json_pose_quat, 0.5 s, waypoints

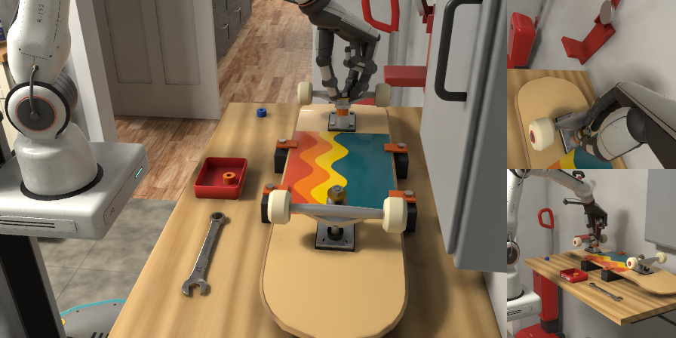R 644 190 141, 3 -17 -98, 81 58 -7, 19, tips 22 46 177, 33 86 178, 9 87 179, -14 59 83, -31 58 75. Base. Camera 647 -903 573, -16 85 -50, 99 16 -4
{"arm": {"position": [0.644, 0.190, 0.141], "rotation": [0.054, 0.454, 0.887, -0.069], "gripper": 0.019, "thumb": [0.022, 0.046, 0.177], "index": [0.033, 0.086, 0.178], "middle": [0.009, 0.087, 0.179], "ring": [-0.014, 0.059, 0.083], "little": [-0.031, 0.058, 0.075]}, "base": [0.000, 0.000, 0.000]}

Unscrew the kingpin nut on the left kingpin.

{"arm": {"position": [0.643, 0.191, 0.141], "rotation": [0.082, 0.635, 0.765, -0.064], "gripper": 0.021, "thumb": [0.021, 0.045, 0.177], "index": [0.034, 0.087, 0.178], "middle": [0.009, 0.088, 0.178], "ring": [-0.014, 0.057, 0.093], "little": [-0.030, 0.056, 0.081]}}
